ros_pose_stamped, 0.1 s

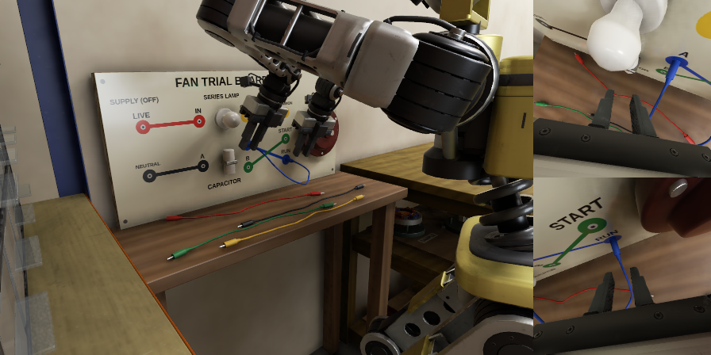R 444 -222 124, 44 -6 -90, -45 -88 -16, 26. L 495 -31 175, 48 10 -87, -17 -96 -20, 26. Base. Camera -12 644 329, 54 -80 -28, -83 -55 -3
right_pose: {position: {x: 0.4437, y: -0.2225, z: 0.1239}, orientation: {x: -0.943, y: 0.243, z: -0.225, w: 0.028}}
right_gripper: {position: 0.0257}
left_pose: {position: {x: 0.4948, y: -0.0311, z: 0.1747}, orientation: {x: -0.962, y: 0.106, z: -0.238, w: 0.080}}
left_gripper: {position: 0.0257}
base: {forward: 0.0000, left: 0.0000, turn_left: 0.000}

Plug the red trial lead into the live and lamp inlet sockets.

right_pose: {position: {x: 0.4250, y: -0.2120, z: 0.1270}, orientation: {x: -0.924, y: 0.311, z: -0.224, w: 0.003}}
left_pose: {position: {x: 0.5112, y: 0.0147, z: 0.1527}, orientation: {x: -0.967, y: 0.040, z: -0.240, w: 0.071}}
